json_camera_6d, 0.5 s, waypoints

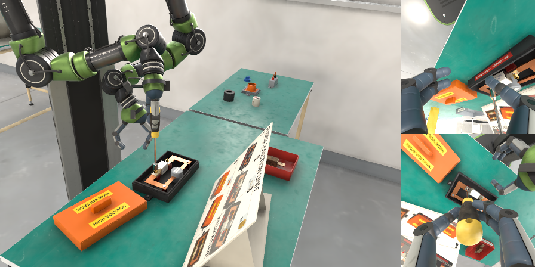R -141 -37 972, -6 86 50, -21 -50 84, 22, tips 0 -21 144, 12 16 146, -12 20 146. L -234 48 1119, -3 100 10, 100 2 9, 59, tips 0 39 137, 12 -38 138, -12 -37 138. Base. Camera 685, 6 -87 -49
{"right": {"position": [-0.141, -0.037, 0.972], "rotation": [-0.976, 0.052, -0.209, -0.207, -0.500, 0.841], "gripper": 0.022, "thumb": [0.000, -0.021, 0.144], "index": [0.012, 0.016, 0.146], "middle": [-0.012, 0.020, 0.146]}, "left": {"position": [-0.234, 0.048, 1.119], "rotation": [-0.091, -0.098, 0.991, 0.995, 0.018, 0.093], "gripper": 0.059, "thumb": [0.000, 0.039, 0.137], "index": [0.012, -0.038, 0.138], "middle": [-0.012, -0.037, 0.138]}, "base": [0.000, 0.000, 0.000]}

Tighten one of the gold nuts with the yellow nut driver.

{"right": {"position": [-0.141, -0.031, 0.972], "rotation": [-0.364, 0.441, -0.820, -0.929, -0.230, 0.289], "gripper": 0.007, "thumb": [0.000, 0.005, 0.134], "index": [0.012, -0.006, 0.136], "middle": [-0.012, -0.003, 0.136]}, "left": {"position": [-0.235, 0.048, 1.119], "rotation": [-0.091, -0.098, 0.991, 0.995, 0.018, 0.093], "gripper": 0.059, "thumb": [0.000, 0.039, 0.137], "index": [0.012, -0.038, 0.138], "middle": [-0.012, -0.038, 0.138]}, "base": [0.000, 0.000, 0.000]}
